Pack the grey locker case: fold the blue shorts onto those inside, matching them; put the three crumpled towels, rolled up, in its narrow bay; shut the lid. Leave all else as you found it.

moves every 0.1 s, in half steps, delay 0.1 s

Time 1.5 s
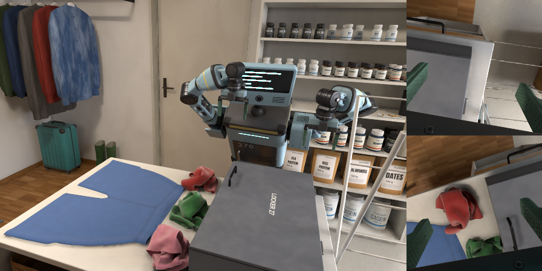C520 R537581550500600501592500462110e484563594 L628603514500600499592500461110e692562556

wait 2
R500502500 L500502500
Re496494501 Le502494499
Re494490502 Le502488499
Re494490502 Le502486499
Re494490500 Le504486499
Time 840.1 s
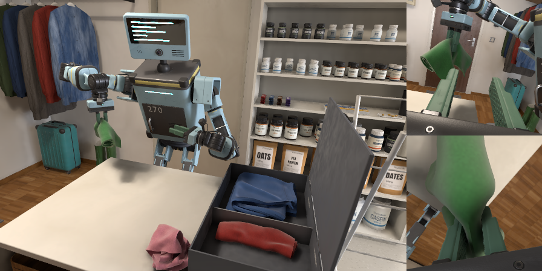C520 R381599553500600499415500448018e325544606 L466595541407486535535500594040e540639585

R463484502500514500500
R467486502500512500500
R479492501501510502500
hold
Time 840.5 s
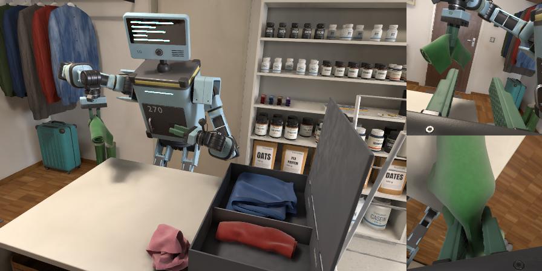C520 R374596553500600499410500456018e322544611 L466595541407486535535500594040e540639585

hold
hold
hold
R500500500499500498500
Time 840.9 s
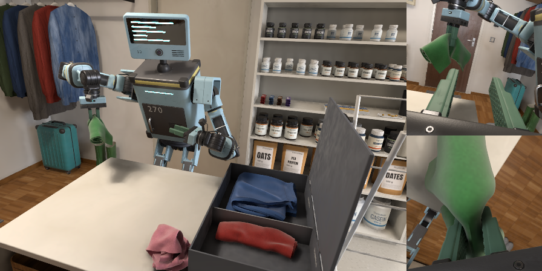C520 R373595553499600500410499457018e322544611 L466595541407486535535500594040e540639585

hold
hold
hold
hold
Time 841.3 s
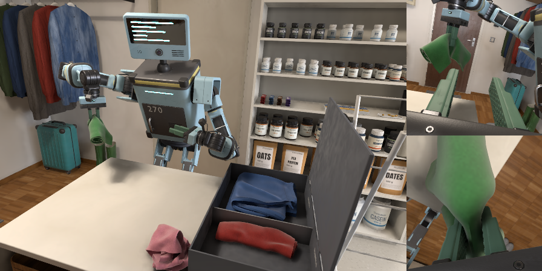C520 R374596553500600499410500457018e322544612 L466595541407486535535500594040e540639585

hold
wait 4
B501501504
B502502511
B504504519
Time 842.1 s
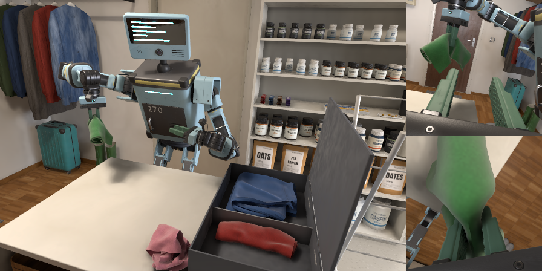C520 R374596552500600499410500457018e322544611 L466595541407486535535500594040e541639586

B506507527
B508509535
B510510542
B511511548
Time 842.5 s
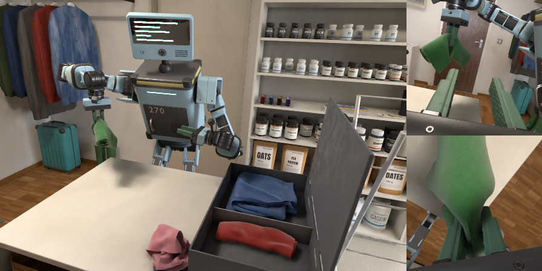C520 R383596543500600499413500450018e327544598 L477595540405486527527500596040e547639589

B512513555
B513515562
B514516566
B515517570
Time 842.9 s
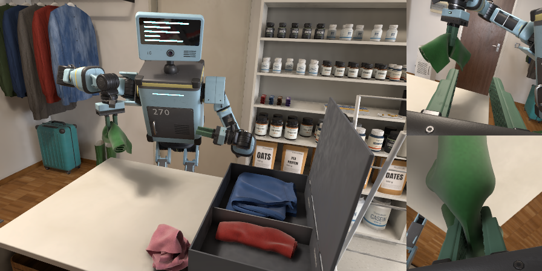C520 R405596526500600500423500437018e341544571 L498595538402486511511500599040e559639599

R500498500500498500500 B516518574
L500500500 B517519578
B517519580
B517520582
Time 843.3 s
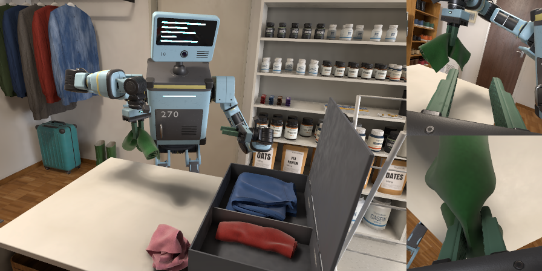C520 R439595510500600500439500421018e367544539 L527595542402486489489500599040e573639615

R501500502 B517520582
B517520581
B517519581
B517519579
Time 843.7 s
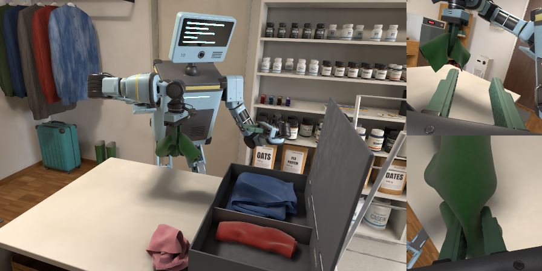C520 R481595501500600500461500408018e403544511 L557595554408486465464500593040e584639636

B516518576
B515517572
B515516568
B514515563
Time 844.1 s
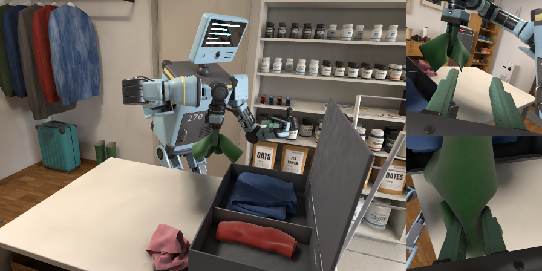C520 R520595502500600500483500401018e442544493 L582596572418486444443500582040e588639658

B513514558
B511513551
B510511544
B508509538
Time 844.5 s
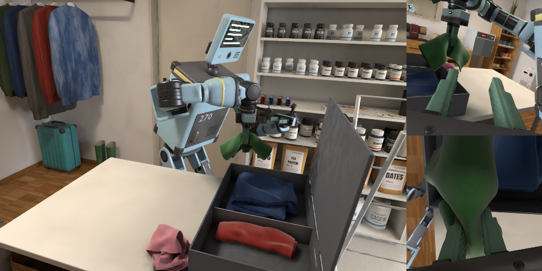C520 R549595509500600500501500400018e474544487 L598596589430486430430500571040e589639675

B506506530
B505505522
B504503514
hold
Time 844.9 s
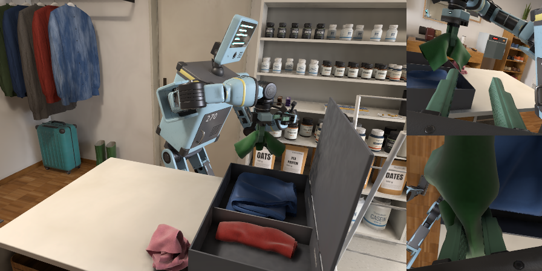C520 R564595515500600500511500401018e491544486 L605595599437486424423500564040e588639684

R500500500500498500500
hold
hold
R500500500
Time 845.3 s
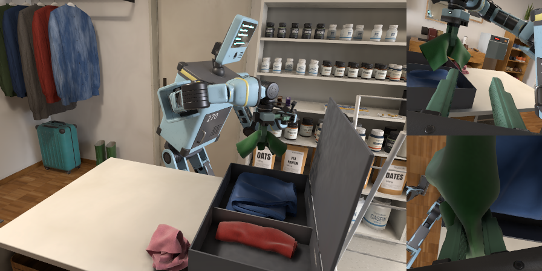C520 R565595516500600500512500401018e493544485 L605595600437486423423500563040e588639684

hold
hold
hold
hold
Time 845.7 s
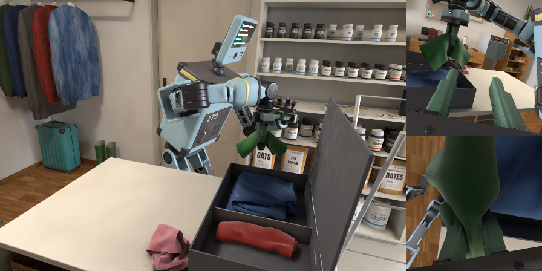C520 R565595516500600500512500401018e493544485 L606595600437486423423500563040e588639684

hold
hold
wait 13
R496500480498502501500
R493500460498504501500
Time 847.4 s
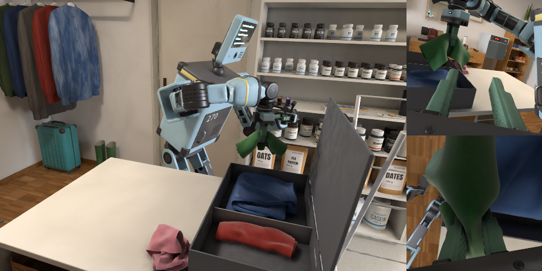C520 R565595516500600500512500401018e493544485 L606595600437486423423500563040e588639684

R493500452498506501500
R493500452496506499500
R493500452496506499500
R491500453496506501500
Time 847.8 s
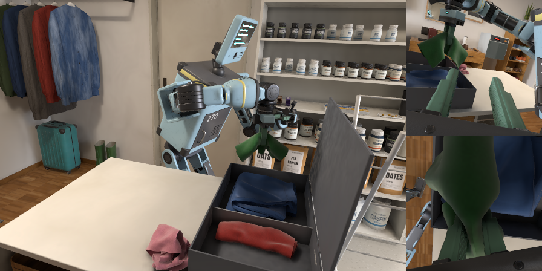C520 R564595506500600498507498400018e489545484 L606595600437486423423500563040e588639684

R489500449496506501500
R491500446494506500500
R491500446494508500500
R491500446496508499500
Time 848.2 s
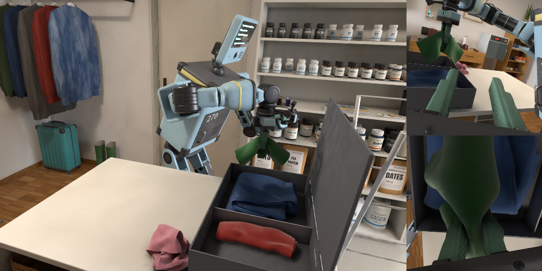C520 R562596495500600495503495400018e485547483 L606595600437486423423500563040e588639684

R490500444496508499500e485498499
R489500440496510499500
R488498439494510500500
R488500439494508502500
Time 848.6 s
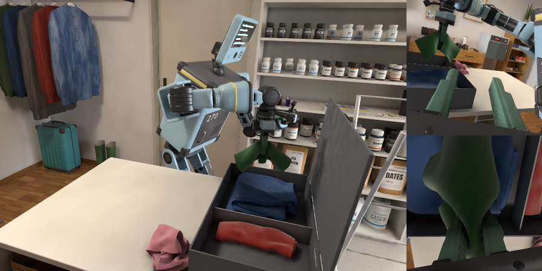C520 R560595483500600493496493400018e482547483 L606595600437486423423500563040e587639684

R488500439494508502500
R488500439494510500500
R488500437496510499500
R487500435496510499500
